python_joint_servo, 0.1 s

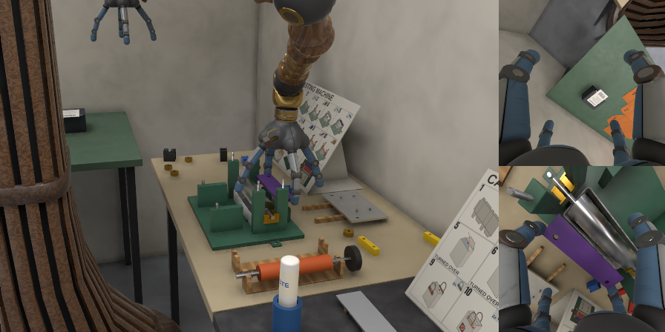R joints 43 75 -127 107 64 -63 -15, 524 -182 85, -5 -3 -100, -1 100 -3, 174, tips 0 -97 179, 116 0 177, 0 97 179, -116 0 177. L joints 14 93 100 130 -86 -80 -54, 204 661 382, 0 0 -100, 0 -100 0, 195, tips 0 110 179, 110 0 179, 0 -110 179, -110 0 179. Torso joints 545. Base. Camera 51 -1338 605, 30 89 -35, 95 -31 2
right.servo_j([0.757, 1.313, -2.215, 1.872, 1.115, -1.108, -0.265])
right.gripper.move(0.174)
right.move_thumb(0.000, -0.097, 0.179)
right.move_index(0.116, 0.000, 0.177)
right.move_middle(0.000, 0.097, 0.179)
right.move_ring(-0.116, 0.000, 0.177)
left.servo_j([0.245, 1.626, 1.748, 2.270, -1.498, -1.402, -0.946])
left.gripper.move(0.195)
left.move_thumb(0.000, 0.110, 0.179)
left.move_index(0.110, 0.000, 0.179)
left.move_middle(0.000, -0.110, 0.179)
left.move_ring(-0.110, 0.000, 0.179)
torso.move(0.545)
base.move(0.000, 0.000, 0.000)

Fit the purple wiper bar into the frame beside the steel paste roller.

right.servo_j([0.752, 1.306, -2.214, 1.848, 1.155, -1.110, -0.297])
right.gripper.move(0.160)
right.move_thumb(0.000, -0.083, 0.181)
right.move_middle(0.000, 0.077, 0.181)
